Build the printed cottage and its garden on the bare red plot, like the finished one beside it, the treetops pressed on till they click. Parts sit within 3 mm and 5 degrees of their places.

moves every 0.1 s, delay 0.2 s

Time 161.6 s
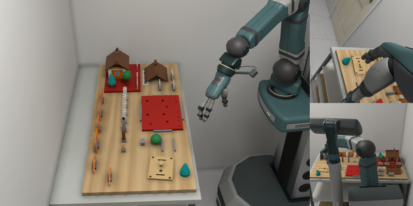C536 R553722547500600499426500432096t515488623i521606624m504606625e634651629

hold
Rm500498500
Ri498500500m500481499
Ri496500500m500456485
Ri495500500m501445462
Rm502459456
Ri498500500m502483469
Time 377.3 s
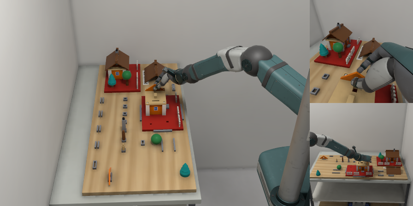C536 R501748626434575507507497600007t515531624i515563626m506544574e580664535

R499469497501499499500
R492467479503493494500
R484477458505486489500
R477488443507481485500
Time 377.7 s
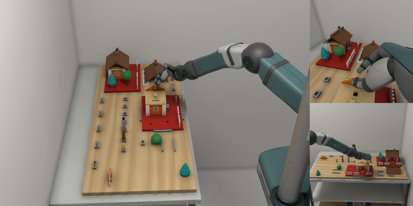C536 R501742626434575507506496600006t515532624i516562626m506544574e581660534

R474495438507478484500
R473498436508477484500
R473499435508476485500
R473499434509476485500
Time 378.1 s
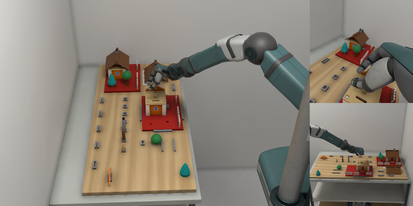C536 R493736606448585500481489598006t515532624i516562626m506544574e578647525

R473499434509475486500
R473500434509474486500
R473499433510474487500
R473499432510473488500
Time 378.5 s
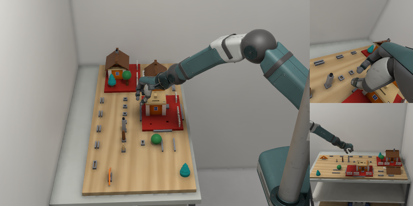C536 R484736580468595497447484583006t515532624i516562626m506544574e574640515

R473499432510473488500
R474500433510473488500
R474500433511473489500
R474500432511472490500
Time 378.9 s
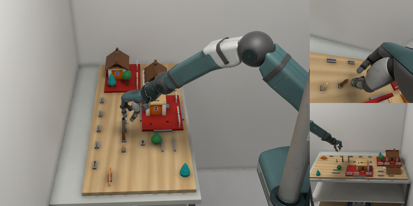C536 R474736554486599503418487555006t515532624i516562626m506544574e569637504

R475502433511472491500
R477512438510474492500
R481527447509478494500
R488546466505486496500
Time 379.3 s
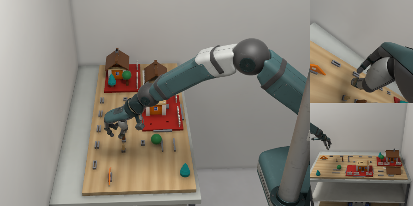C536 R464736528497599515402494518006t515532624i516562626m506544574e564637493

R495557484
R500553495500499500500
R500539499
R501521499
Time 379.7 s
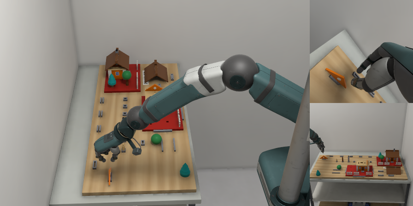C536 R459753514500597523400501496006t515532624i516562626m506544574e556647488

hold
R500500500
hold
Rt500505500i500495500
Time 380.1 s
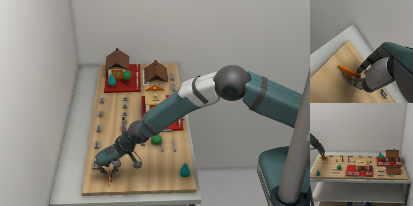C536 R459763514499597523400500496006t515532624i516562626m506544574e553654489

hold
Rt500505500i500494500
Rt500505500i501494500
Rt500504500i501494500
hold
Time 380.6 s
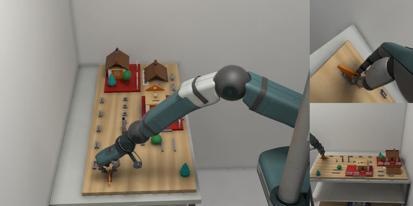C536 R459763513499597523400500496000t515536624i516557626m506544574e553654489

Rt500503499i500495498m500500499
Rm500500497
R500498500i501497498
R500490500m500500497
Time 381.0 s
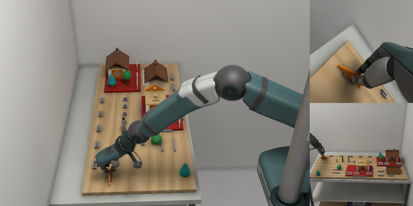C536 R459763513499597523400500496000t515537625i516554626m506544574e553654489

R498483501
R488485506
R478494511
R481508510500501500500
